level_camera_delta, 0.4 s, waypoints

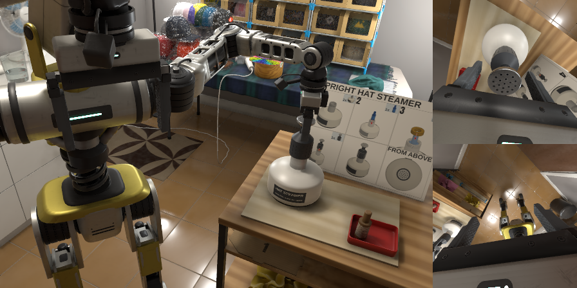R -121 241 409, 0 100 0, -91 0 -42, 110. L 262 500 880, 1 100 0, 20 0 98, 88. Base. Camera 735, 2 54 84, 100 -3 0

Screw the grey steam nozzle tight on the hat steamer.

R500500500 L486443497500500500500 B500500500
